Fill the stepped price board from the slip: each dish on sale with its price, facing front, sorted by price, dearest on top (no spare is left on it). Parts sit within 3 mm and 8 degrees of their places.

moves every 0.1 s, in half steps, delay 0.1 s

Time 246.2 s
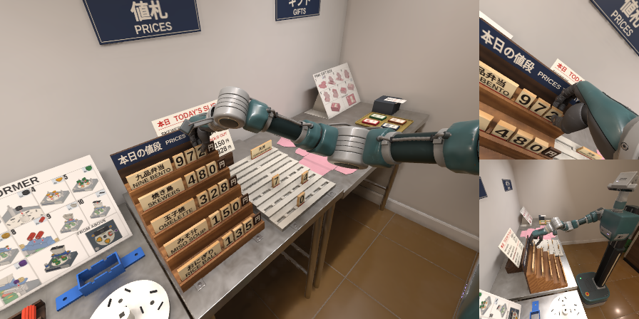C532 R462578393479594526442466574014t515532624i524561626m506561626r490540563l478540557e561577368

R506436469t500498500i500502499m500502499r500500502l500500502
R512436452t500496500i500504499m500504499r500500502l500500501
R520440435t500498500i500502500m500502500e486476501
R524446421t500494500i500506500m500506500r500500501l501499501e492458512
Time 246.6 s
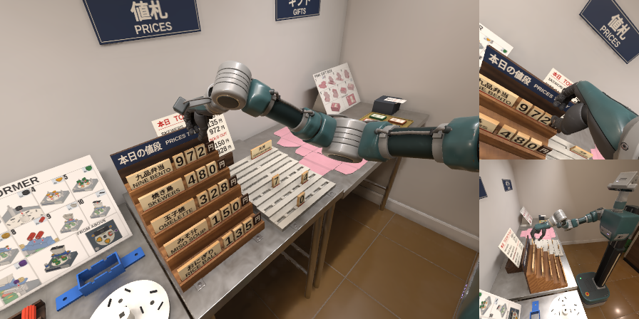C532 R464564384478594526442466574020t515530624i524564625m506564625r490540565l478540559e558572368

R526452412t500489500i500511500m500510500e499440521
R531458405t500485500i500515500m500515500e499430521
R534464398t500483500i500517500m500517500e495424517
R534472396t500482500i500517500m500517500e489422509
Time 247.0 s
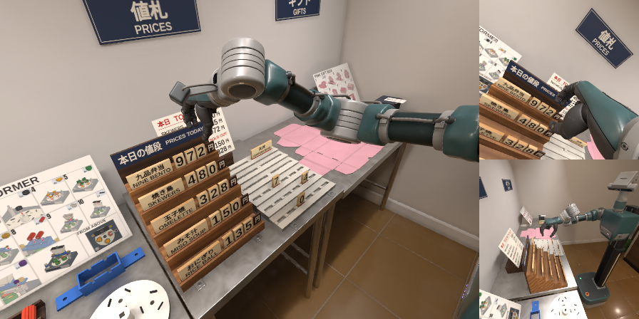C532 R471555364478594527442465574051t514514624i524580625m506580625r490540566l479539560e557558372

R533476394t501482500i500517500m500517500e487420503
R530482401t501483500i500517500m500517501e483418498
R526488412t500485498m500515500e487418493
R521494434i500507499e490434490
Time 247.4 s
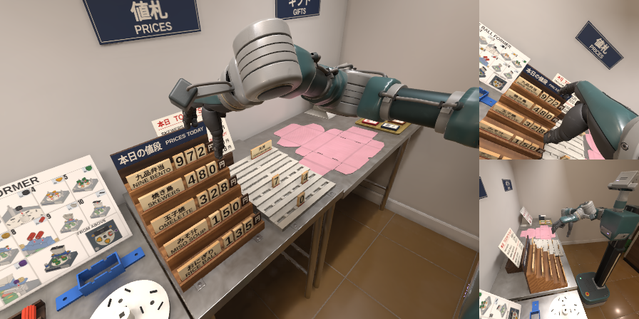C532 R477551343478594527442465574096t515491624i524603625m507603626r490540566l479539560e554540371

R513492456i500503499e494452492
R507496477t500499500e496476495
R502500490
hold
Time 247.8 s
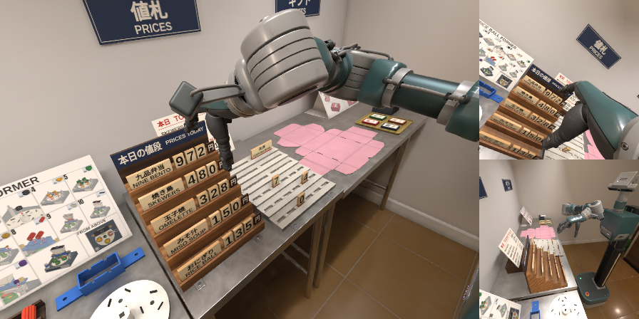C532 R479550338478594526442466574096t515488623i524606624m507606625r490540566l479539560e553533370

hold
hold
hold
hold
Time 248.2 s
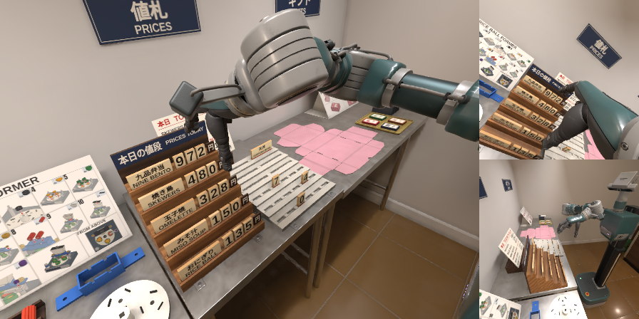C532 R479550338478594526442466574096t515488623i524606624m507606625r490540566l479539560e553534370

hold
hold
hold
hold
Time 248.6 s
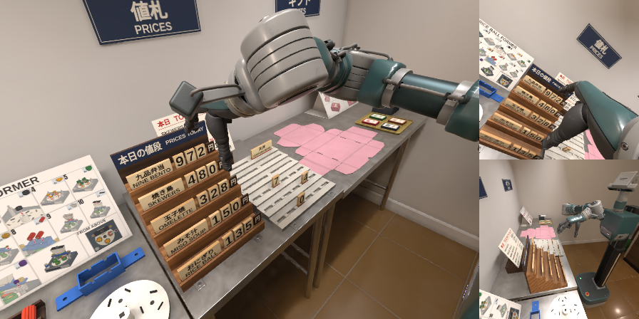C532 R479550338478594526442466574096t515488623i524606624m507606625r490540566l479539560e553534370

done
